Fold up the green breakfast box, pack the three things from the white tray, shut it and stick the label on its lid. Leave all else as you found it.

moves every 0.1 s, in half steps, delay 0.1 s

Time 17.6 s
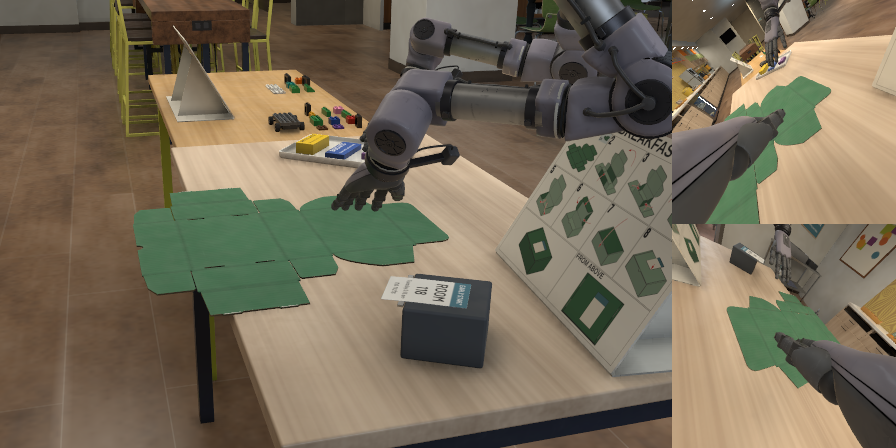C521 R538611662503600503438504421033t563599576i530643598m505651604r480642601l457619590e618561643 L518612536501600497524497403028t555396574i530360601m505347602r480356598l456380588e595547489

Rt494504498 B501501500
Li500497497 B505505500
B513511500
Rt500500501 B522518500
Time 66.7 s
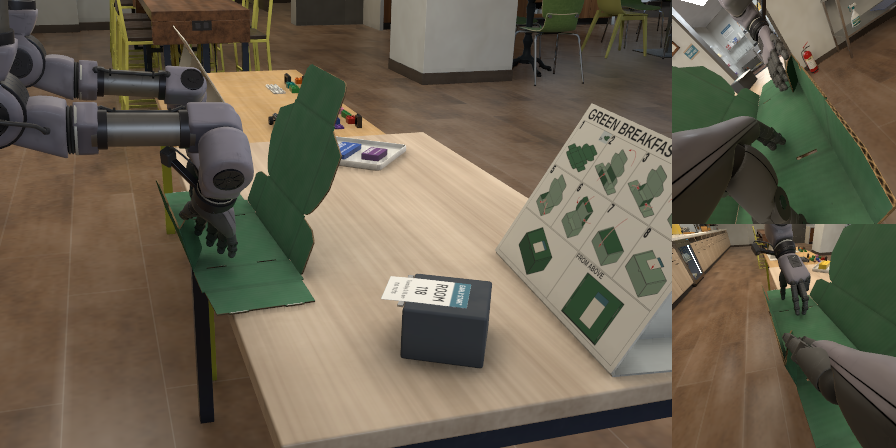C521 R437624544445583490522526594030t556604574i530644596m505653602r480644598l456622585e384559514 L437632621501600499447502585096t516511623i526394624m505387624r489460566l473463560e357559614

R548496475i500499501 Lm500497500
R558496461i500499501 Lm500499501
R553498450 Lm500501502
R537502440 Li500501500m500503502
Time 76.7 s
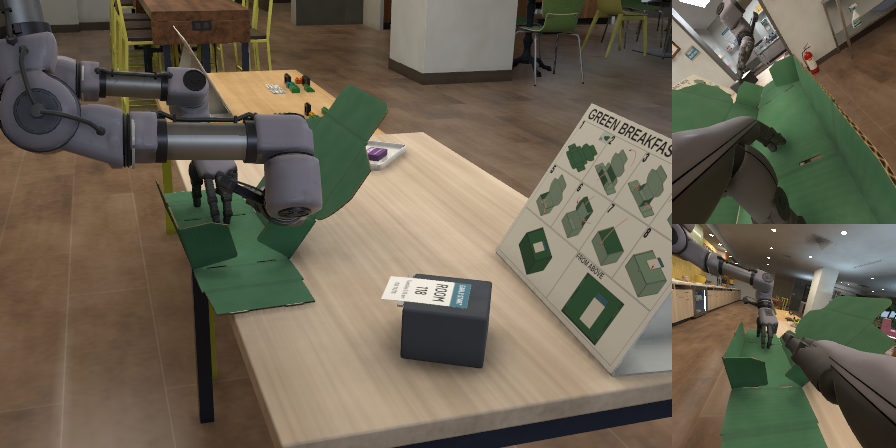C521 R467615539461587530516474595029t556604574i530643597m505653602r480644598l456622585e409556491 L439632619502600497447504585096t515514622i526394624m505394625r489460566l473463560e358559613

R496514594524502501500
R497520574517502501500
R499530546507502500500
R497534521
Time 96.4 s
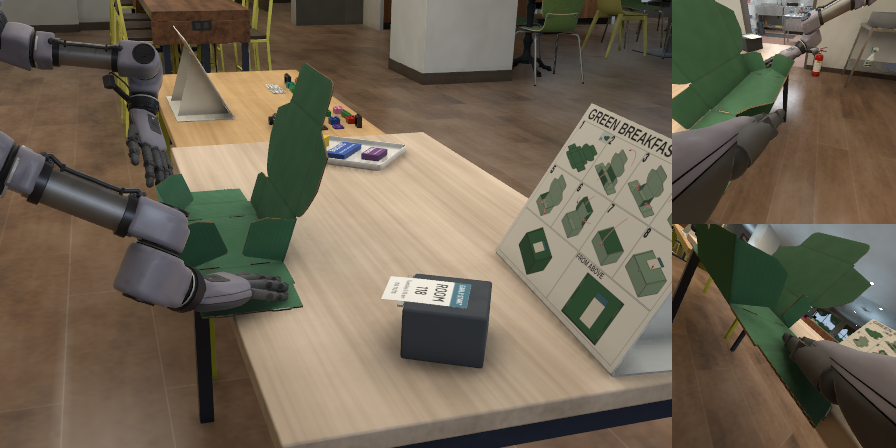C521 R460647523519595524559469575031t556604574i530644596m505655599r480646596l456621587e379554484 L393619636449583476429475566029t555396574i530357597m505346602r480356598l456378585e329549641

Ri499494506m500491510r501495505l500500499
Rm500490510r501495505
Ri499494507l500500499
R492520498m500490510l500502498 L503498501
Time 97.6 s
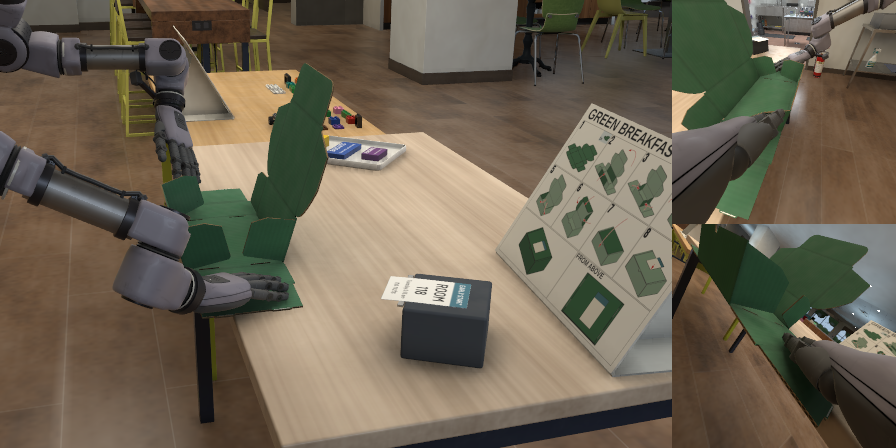C521 R460647524521594525558467574030t556604574i530644596m505655600r480645597l456621587e380554484 L407618637449582477430475567029t555396574i530357597m505347602r480356598l456378585e342554639

Rr501494506l500502497 L549514477
Ri499493507m500488512l500500499 L537510466
L519506453i500499499
Ri499493507m500488512 L501502444
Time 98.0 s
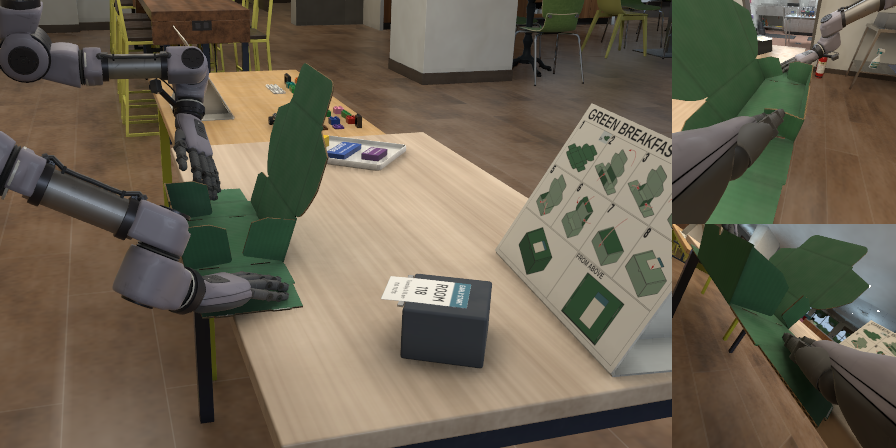C521 R460647524521594525558467574030t556604574i530643597m505654601r480645597l456620588e380554484 L417621630449582476430475567029t555396574i530358598m505346602r480356598l456378585e354558631

Ri499493508m500487512r501494506l500502497 L486504442
L476508449i500499499
Rl499503496 L471512460
Ri499494507r501494506 L475510473
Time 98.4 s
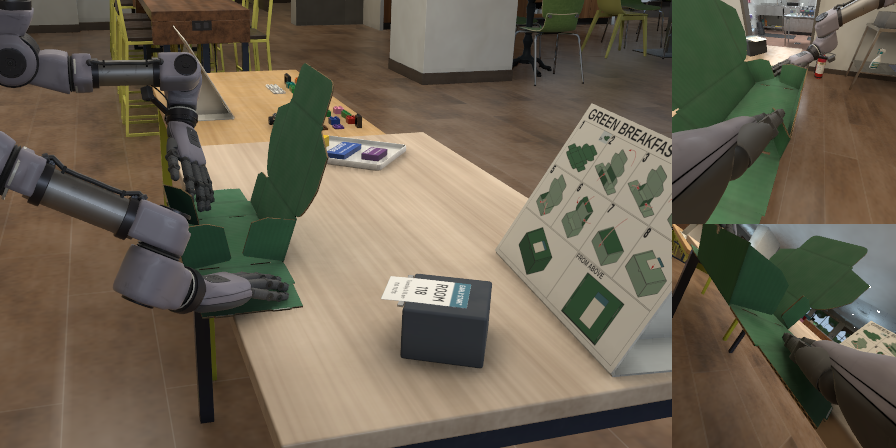C521 R460647524521594526558467574030t556604574i530643597m505654601r480644598l456620589e380554484 L414622618449583476429475566029t555396574i530356596m505346602r480356598l456378585e352559618

Rm500487513l499503495 L485506488
Ri499494506r501494507l499503497
Ri499492508 L497500502
Ri499493507r501494506
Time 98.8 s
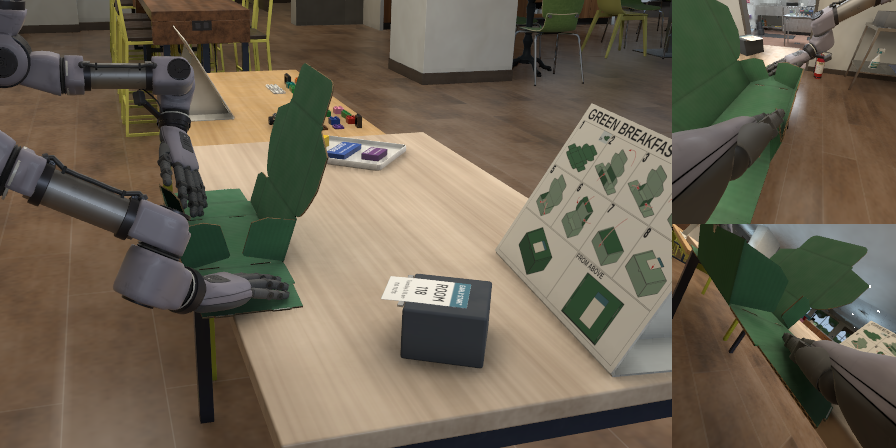C521 R460647524521594526558467574030t556604574i530643597m505654601r480644598l456622586e380554484 L412623616449583477429475566030t555396574i530356596m505346602r480356598l456378585e350558614

Rr501495506
Ri499494506 L504498514i500501501
Rl500499500 L521490542
Rr501496505 L528486568
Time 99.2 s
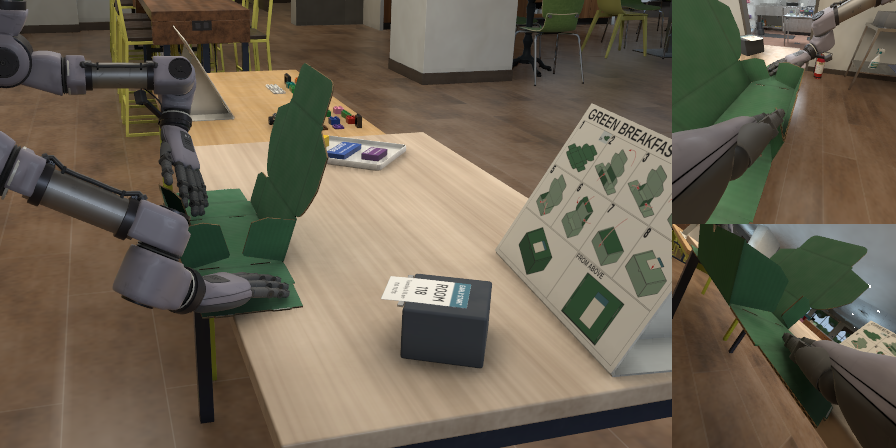C521 R460647524521594526558467574030t556604574i530643597m505654601r480645598l456623585e380554484 L413623618449583476430475566029t555396574i530356596m505346602r480356598l456378585e350558615

Rr501495505 L517490580
L497498582
Rm500486514 L475504577
L466506564
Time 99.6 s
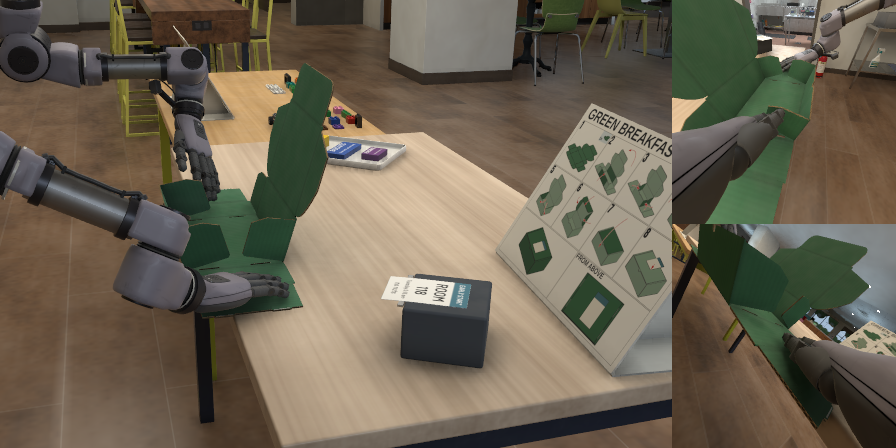C521 R460647524521594526558467574030t556604574i530643597m505654601r480645598l456622585e380554484 L416621634449583477430475567029t555396574i530357597m505346602r480356598l456378585e353558631

Rr501495505 L477504534
hold
R491524497
hold
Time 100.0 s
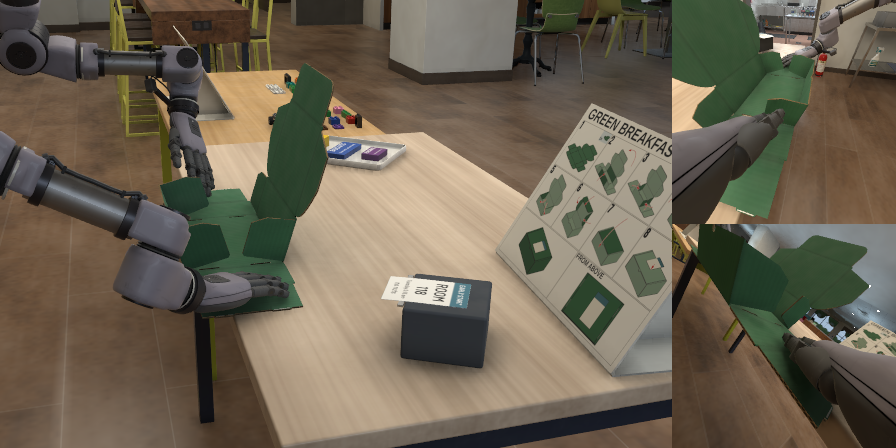C521 R460647524521594526558467574030t556604574i530643597m505654601r480645597l456622585e380554484 L412622640449583477430475566029t555396574i530357597m505346602r480356598l456378585e350556640

hold
hold
L496500501
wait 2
Rm500485513
hold
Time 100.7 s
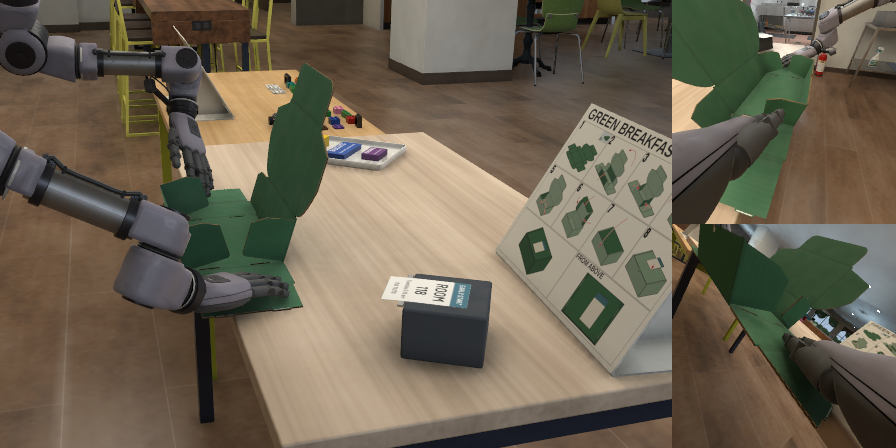C521 R460647524521594526558467574030t556604574i530643597m505654601r480645597l456622585e380554484 L412622640449583477430475566029t555396574i530357597m505346602r480356598l456378585e350556639

Rm500485514 L501500504
Rm500484514 L519500528504508495500
Rm500484515 L540502560505518489500
Rr501495506 L554502577506524487500
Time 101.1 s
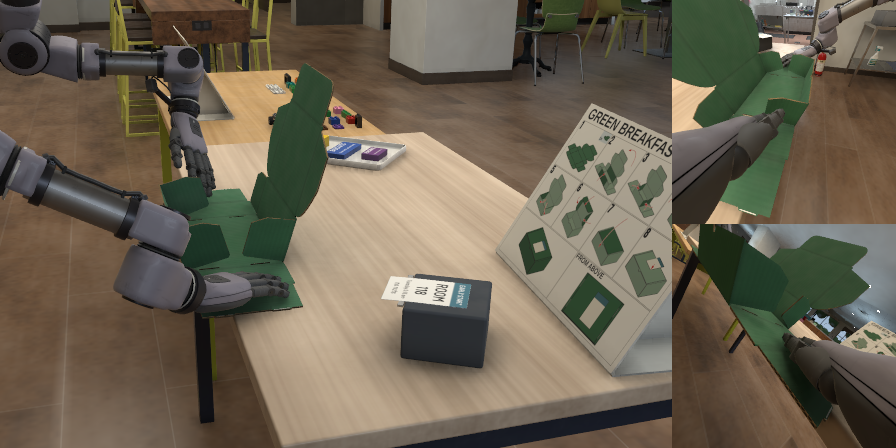C521 R460647524521594526558467574030t556604574i530643597m505654601r480645597l456622585e380554484 L414622643449584479431475568029t555396574i530357597m505346602r480356598l456378585e352556641

Rm500483515 L556502580506526487500
L553500580507524486500
Ri499494507 L555500579507524486500
Rm500484515r501495505 L562502567509520484500
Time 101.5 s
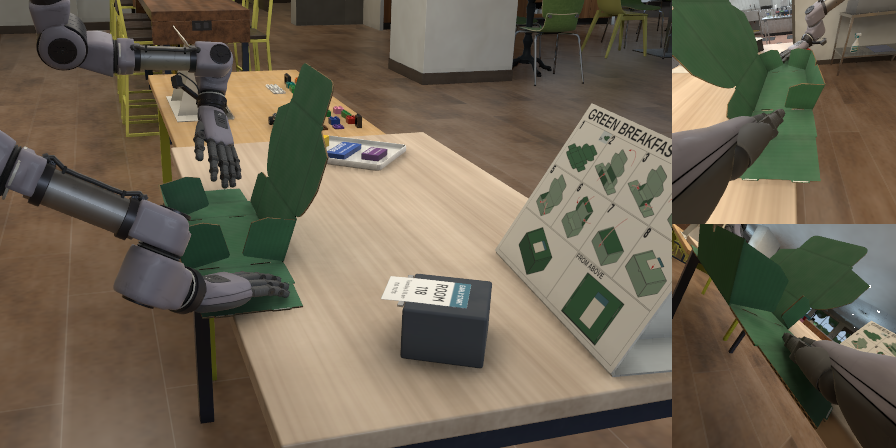C521 R460647524521594526558467574029t556604574i530643597m505653601r480644598l456622585e380554484 L426623660456589491442479579029t555396574i530357597m505346602r480356598l456378585e368554649

Rr501496504 L573502552513514484500
Ri499495506m500484515 L582500539516510484500
Ri499494506m500483516 L585500527516508484500
Ri499493507m500483516 L574506506512504489500
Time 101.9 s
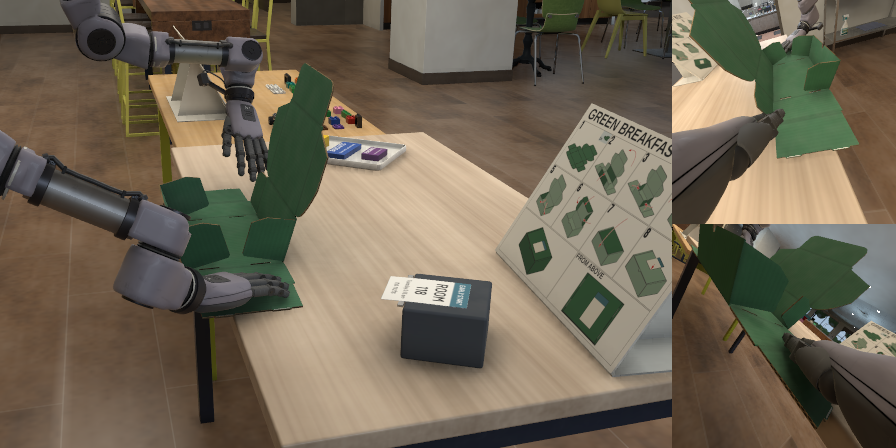C521 R460647524521594526558467574030t556604574i530643597m505654601r480645598l456622585e380554484 L443623672466594503449479584029t555396574i530357597m505346602r480356598l456378585e386550651

Ri499492508 L553514479505502497500
Ri499495505 L535522452499502503500
Ri499494505 L524524438497502507500
L493512450496498508500
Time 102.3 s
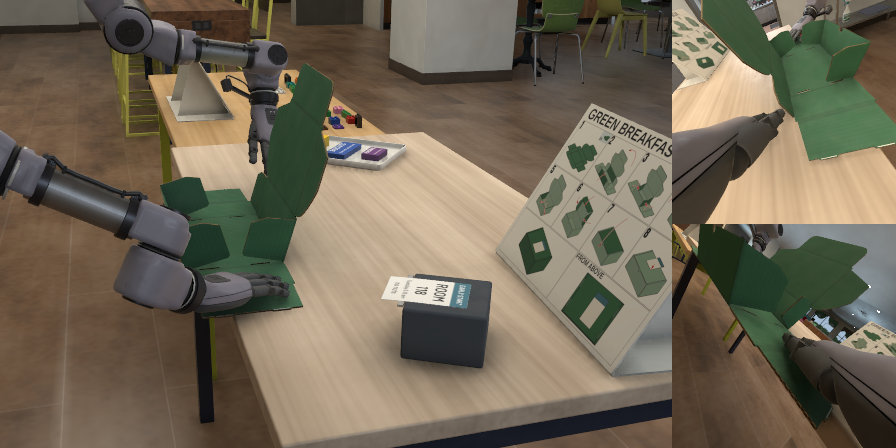C521 R460647524521594526558467574029t556604574i530643597m505653602r480644598l456622585e380554484 L456626668469595508451477584029t555396574i530357597m505346602r480356598l456378585e399547646

L458494473496494508500
Ri499495506 L438486483492494513500
L443484480487496516500
L451490473483494518500
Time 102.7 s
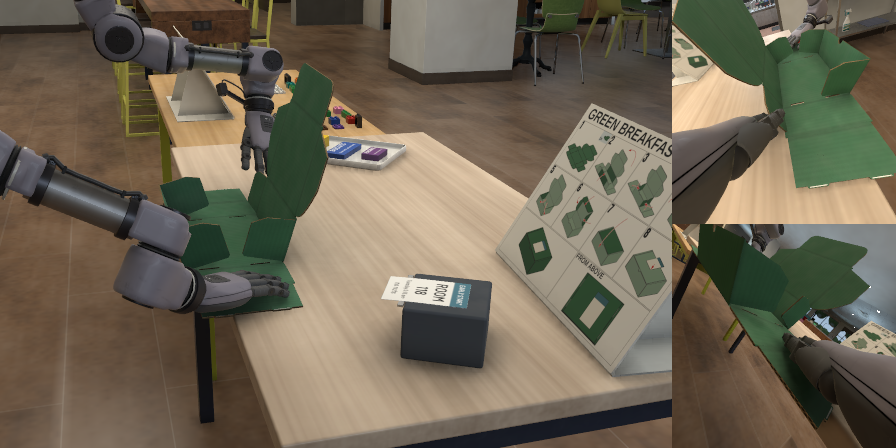C521 R460647524521594526558467574030t556604574i530643597m505654601r480644598l456622585e380554484 L450626659462592503450477584029t555396574i530357597m505346601r480356598l456378585e393551642

L452496465479488516500
L457498457479484512500
L461500452481482508500
L466502446486478500500i500499499
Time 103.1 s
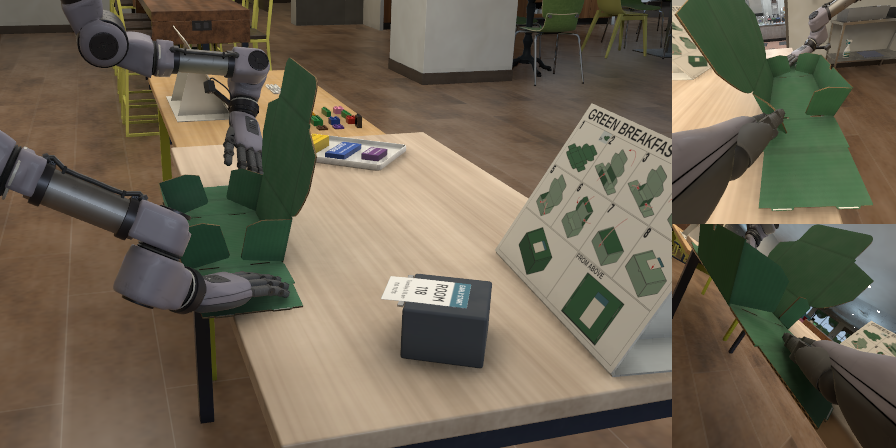C521 R460647524521594526558467574030t556604574i530643597m505654602r480644598l456622585e380554484 L440624651453587487445483582029t555396574i530357598m505346601r480356598l456378585e386553643

Rm500482516 L472502444491478497500
L478492442493486497500i500499499
L486482440497492499500
L494484441500490500500
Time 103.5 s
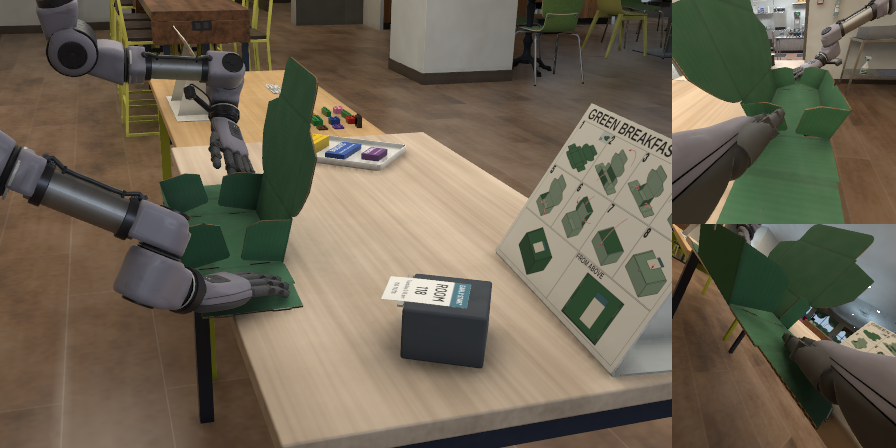C521 R460647524521594526558467574029t556604574i530643597m505654602r480644598l456622585e380554484 L434623638456586473434489574029t555396574i530357597m505347602r480356598l456378585e372557638

L503492443500484500500
Rr501497504 L509496446500478500500
L512500449500474500500
L509502453500476500500
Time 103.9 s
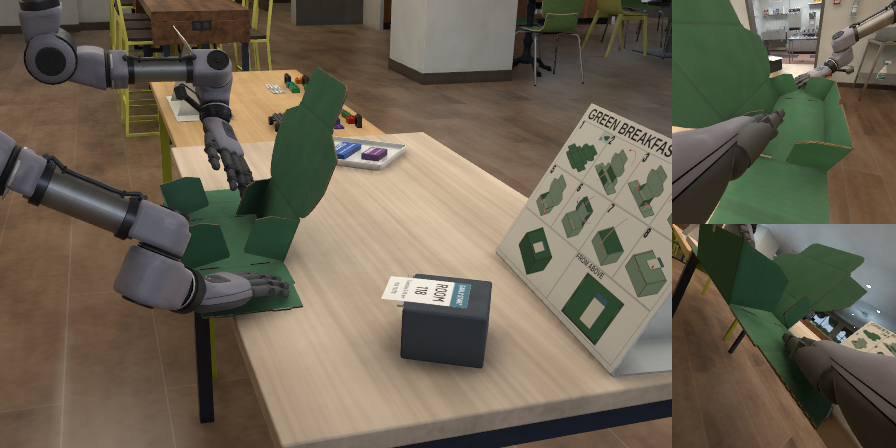C521 R460647524521594526558467574029t556604574i530643597m505654602r480645598l456622585e380554484 L435621625460586468425489566029t555396574i530356597m505347602r480356598l456378585e366559628

L507502457500482500500
Rr501496504 L507500460500486500500r500499499
L506498462500486500500
Rr501497503 L502498474500490500500
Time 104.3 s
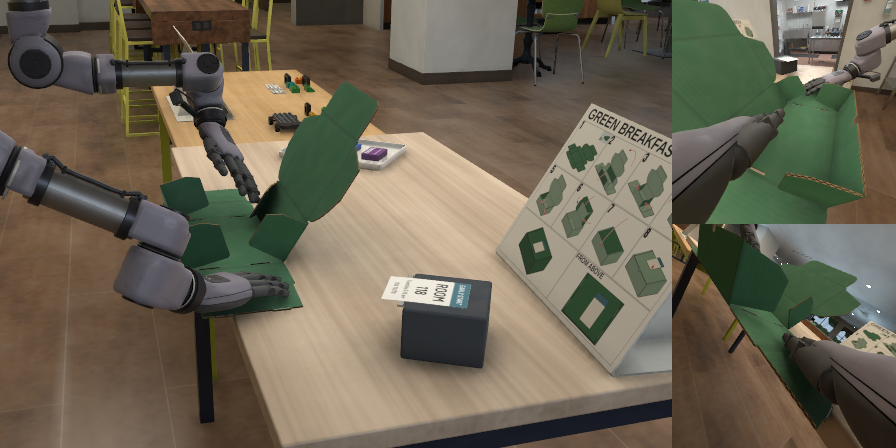C521 R460647524521594526558467574029t556604574i530643597m505654602r480645598l456622585e380554484 L437621615465586462416489554029t555396574i530356597m505346602r480356598l456378585e363559618

Rm500482516 L499500491r500499499
Ri499495506
Lr500499498
Lr500500499
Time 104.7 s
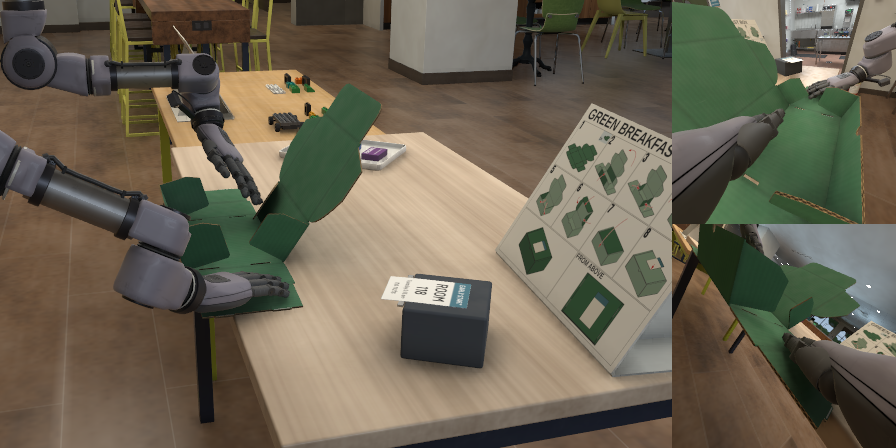C521 R460647524521594526558467574030t556604574i530643597m505654602r480645598l456622585e380554484 L438621611467586461414489550029t555396574i530356597m505346602r480355597l456378585e362559614

Ri499496505 L496500505
Ri499496504m500482517 L490500528500508500500
L482502560500520500500r500501501
Ri499495505 L478500575500526500500
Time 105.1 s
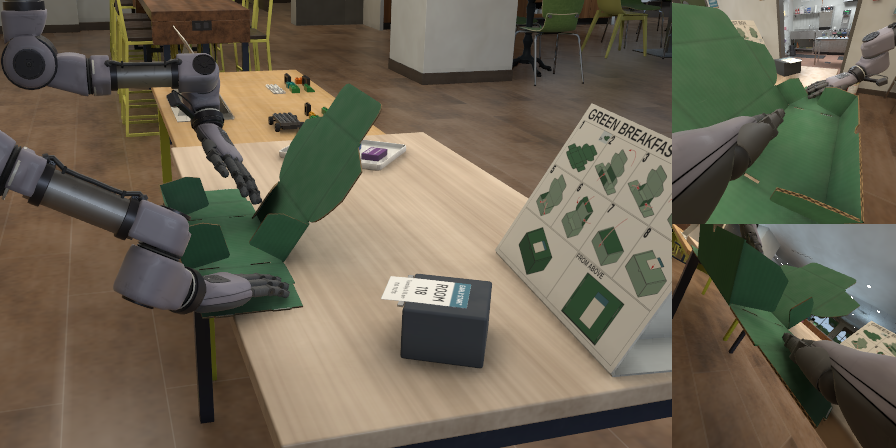C521 R460647524521594526558467574030t556604574i530644597m505654601r480645597l456622585e380554484 L437621613466586462415490552029t555396574i530356597m505346602r480355597l456378585e362559617

Rm500483516 L475498577500528500500r500500501
L480502574500526500500
Ri499496504m500483515 L487506574501522502500
Ri499496503 L503514573501516502500
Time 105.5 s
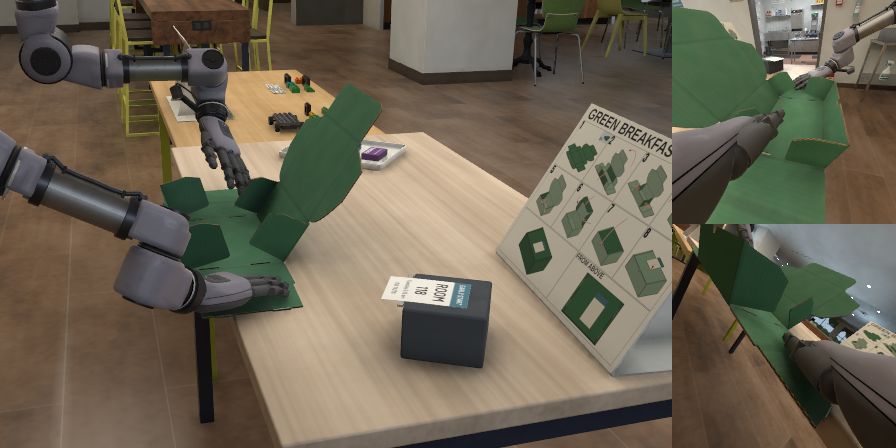C521 R460647524521594526558467574029t556604574i530643598m505654602r480644598l456622585e380554484 L432621630460586469427490568029t555396574i530356597m505346602r480355597l456378585e365559632

Ri499496503 L514522572500510500500
Ri499496503m500482515 L513516549
Ri499497502 L503506519
Ri500498501
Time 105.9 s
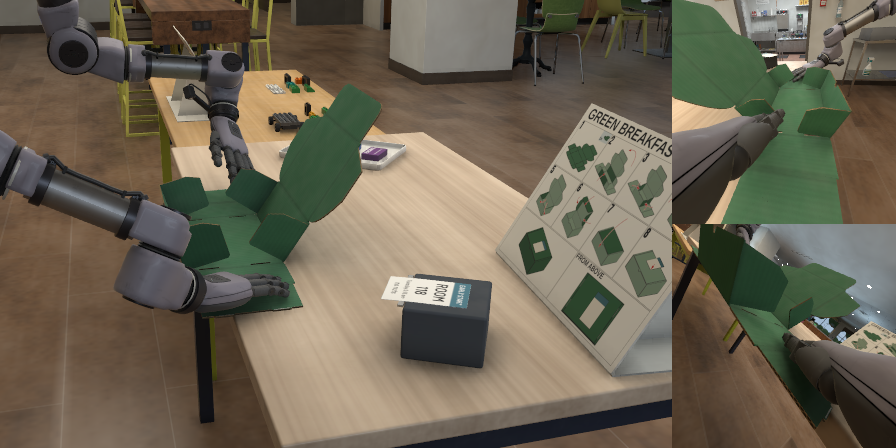C521 R460647524521594526558467575029t556604574i530643598m505653602r480644598l456622585e380554484 L435624643457586472433490574029t555396574i530356597m505346602r480355598l456378585e373556642

Ri500499500m500482516r501498502
Ri500500499
Ri500500498 L495498503
Ri500500498 L483482526495502489500
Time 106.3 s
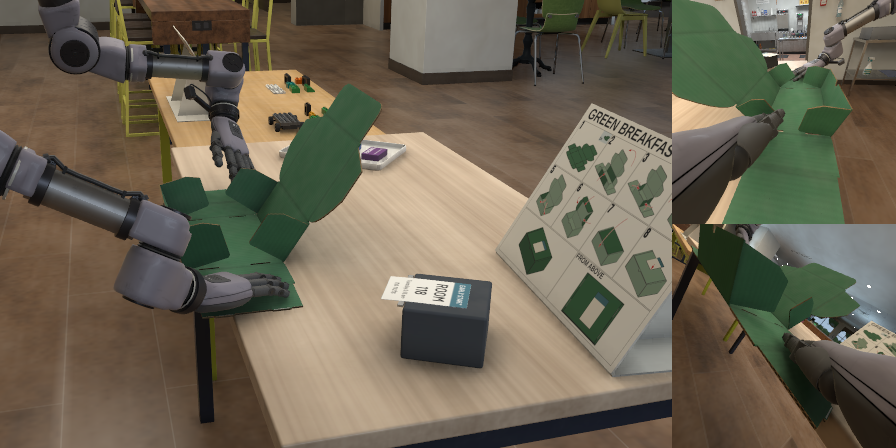C521 R460647524521594526558467574030t556604574i530643597m505653601r480645597l456622585e380554484 L435625644457586473433490574029t555396574i530356597m505346602r480355598l456378585e373556642

Ri500501496 L470464544489504476500
L472458523483500471500
Ri500502495r501497504 L490466478478494471500
Ri500500499m500481518r501497504 L508478447476494475500
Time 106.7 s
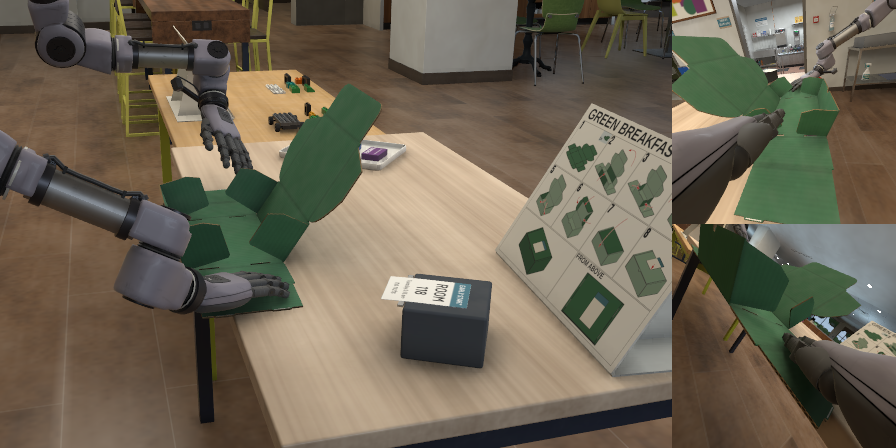C521 R460647524521594526558467574031t556604574i530644594m505654601r480645597l456622585e380554484 L431618648469589467434505575029t555396574i530356597m505346601r480355598l456378585e363554651

Ri500499503m500480518 L522486435476494478500
Ri500498505m500479519 L540494423476494482500
Ri500499503 L549504419478496486500
Ri500498503m500478520r501495505 L553510424481496486500
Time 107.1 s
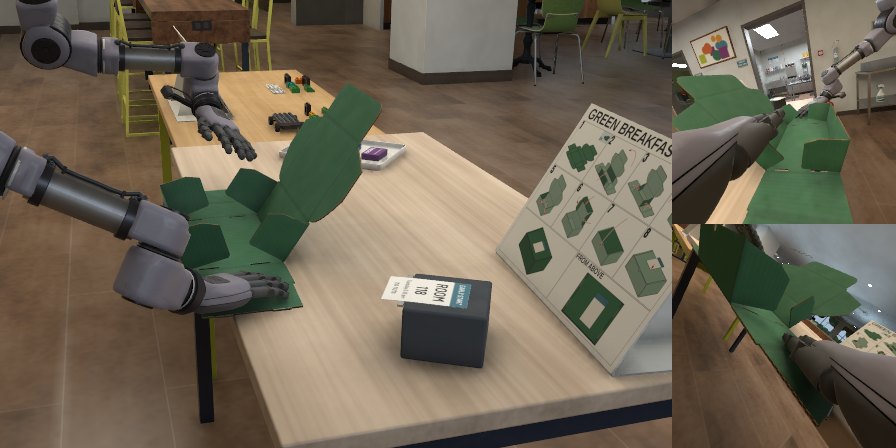C521 R460647524521595525558468574031t556604574i531645594m505655600r480646596l456622585e380554484 L437615633486585450433529568029t555396574i530356597m505346601r480355598l456378585e359555647

Ri500497503r501495505 L548514432485496488500
Rm500478520r501495506 L534524453490498492500
Rm500478520 L519534478
Ri500497503m500477520 L499530491
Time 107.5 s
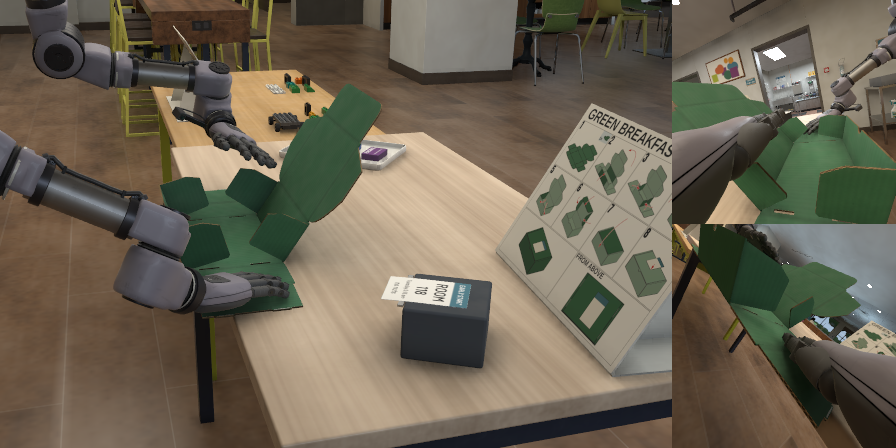C521 R460647524521595525558467575031t556604574i530644595m505654601r480645597l456622585e380554484 L447618618494580440435542563029t555396574i530356597m505346601r480355598l456378585e369557637

Rm500478519 L482518495
Ri500497504r501496504 L475510495
Rm500478519 L477506494
Rm500477519r501496504 L476504492
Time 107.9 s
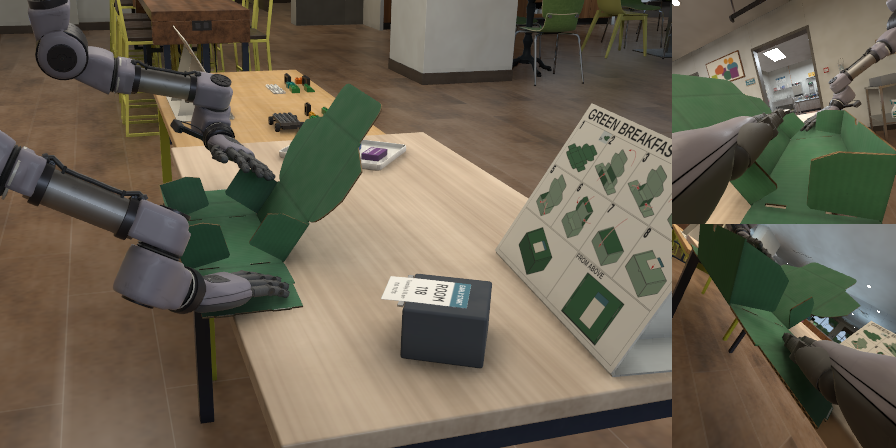C521 R460647524521594525558467574030t556604574i530644596m505654602r480645598l456622585e380554484 L446623616495580440435543563029t555396574i530356597m505346601r480355598l456378585e369558635

Rr501496504 L474502493
Rr501496504 L473504492
Rr501496504 L473506492
Rr501496504 L474508491
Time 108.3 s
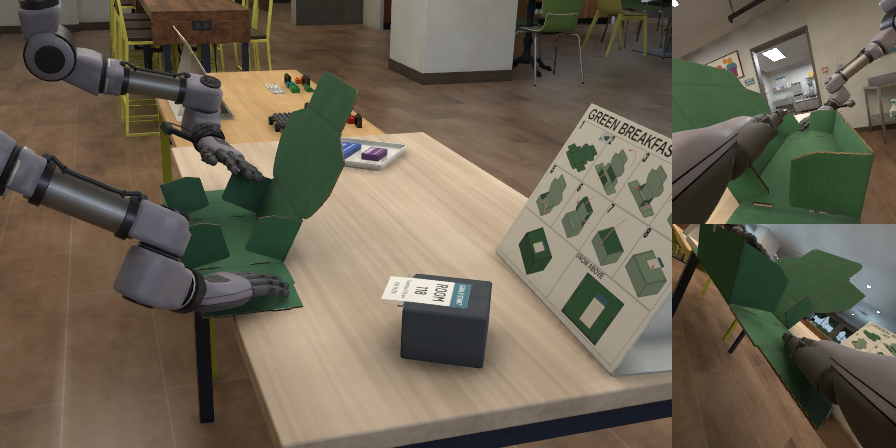C521 R460647524521594526558467574030t556604574i530643597m505653602r480644598l456622585e380554484 L441623614495580440435543563029t555396574i530356597m505346601r480355598l456378585e364558634

L476508492
Rr501496505 L476510492
Ri500497503m500478518r501496505 L477512494
Rr501496504 L477512494l500501501
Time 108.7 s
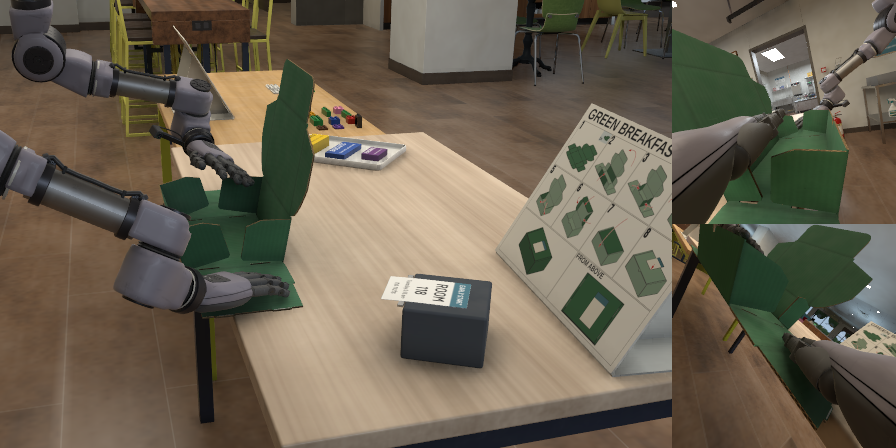C521 R460647524521594526558467574029t556604574i530643597m505653602r480644598l456622585e380554484 L436625612495580440435543563029t555396574i530356597m505346601r480355598l456378585e359558633

Rr501497504 L478510496501500502500
L486512497506500494500
L497516502511500483500
Rr501497503 L506518506514500478500
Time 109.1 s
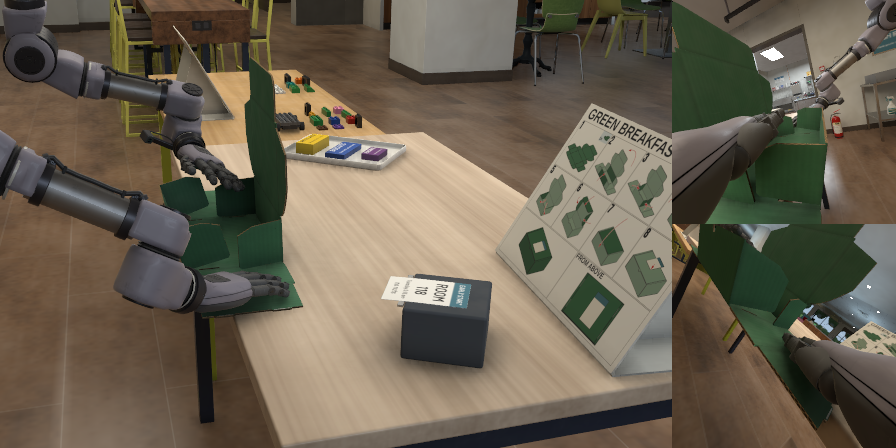C521 R460647524521594526558467574029t556604574i530643597m505653602r480645598l456622585e380554484 L432627611497581442436543563029t555396574i530356597m505346601r480355598l456378585e356558632

Rr501498502 L509516506514500481500
Rr501497503 L511514505512500482500
Rr501497503 L511516505513500484500
Rr501497503 L512518504512500485500
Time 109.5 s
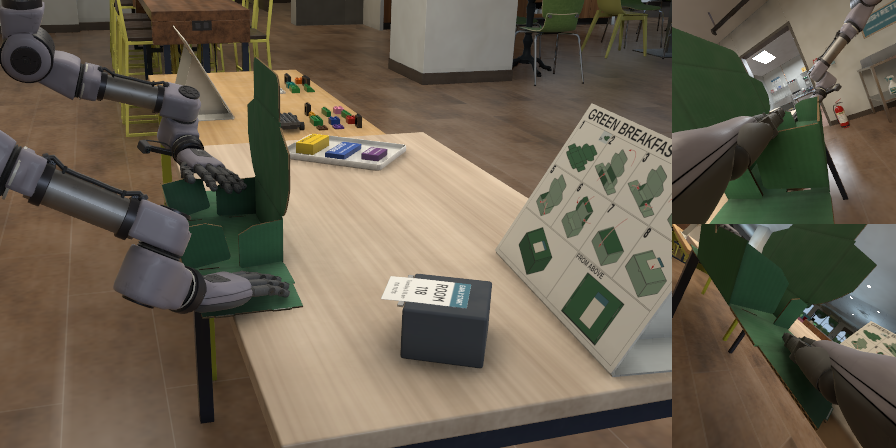C521 R460647524521594526558467574029t556604574i530643597m505653602r480645598l456622585e380554484 L435630612511586450443546568029t555396574i530356597m505346601r480355598l456378585e355558630

Rm500479518r501497503 L509518503508500487500t500500501
Rr501497503 L506518501506500491500
Rr501497503 L499518496504500495500t502501501
Rr501497503 L497516495
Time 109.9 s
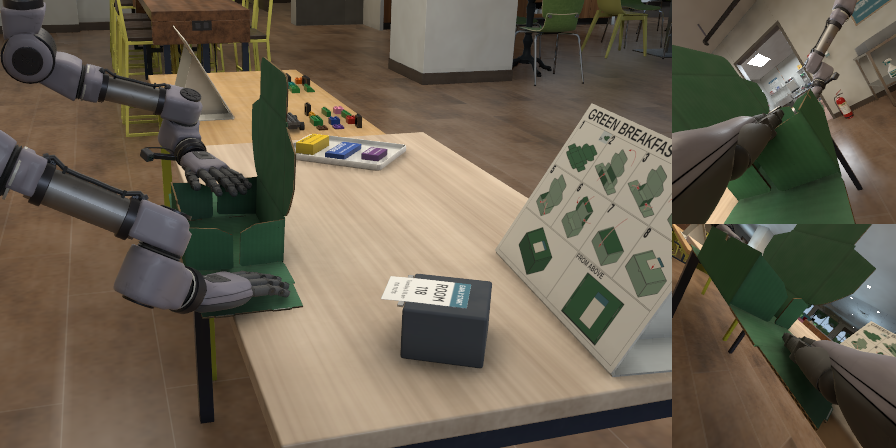C521 R460647524521594526558467574029t556604574i530643597m505653602r480644598l456622585e380554484 L439632613520588456448547571029t553395574i530356597m505346601r480355598l456378585e356559629

Rm500479519r501497503 Lt502501501
Rr501497504 Lt502501500
Rr501496504 Lt502501500
Rm500479518r501497504 Ll500501502
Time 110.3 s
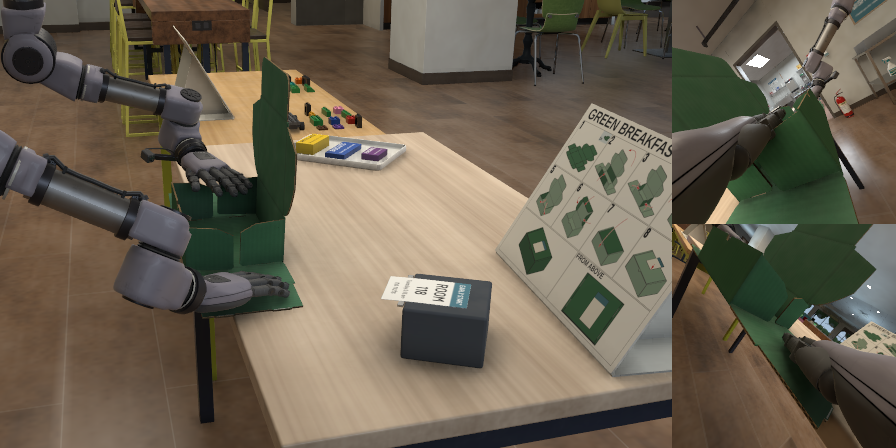C521 R460647524521594525558467575030t556604574i530644596m505654601r480645597l456622585e380554484 L439632613521588457449547572030t556396574i530356597m505346601r480355598l456378585e356559629

R491514497i499496504m500480518r501497504 L492516496t501501501
R492502498m500479518r501497504 L489516498
R494496499i499497504m500479517r501497503
R496490498i500497503m500480516r501498502
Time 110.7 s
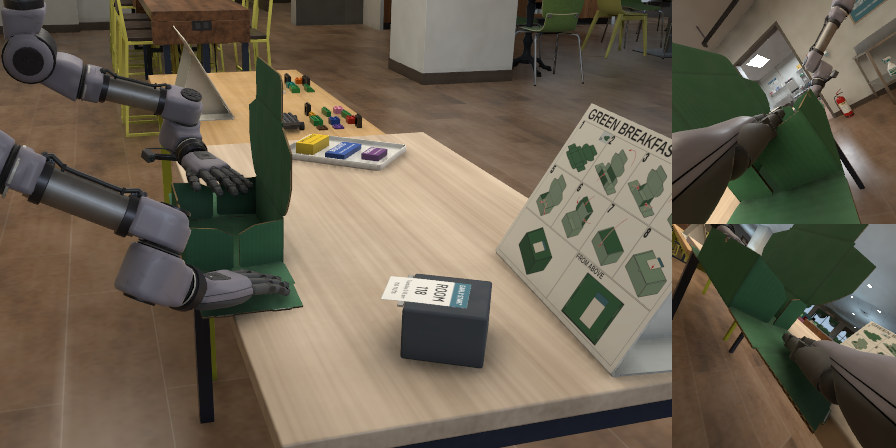C521 R460646524520595525558468575027t556604574i530641599m505651604r480643600l456622585e379554484 L439632613521588457449547572029t555396575i530356597m505346601r480355598l456377585e356559629

R497486495i500502498r500502498
R494484492i500503496m500486511r500503496
R493480490m500490507r500503497 L491518497500500500500l500501501
R491478489i500502498m500494504 Lt503501500l500501500
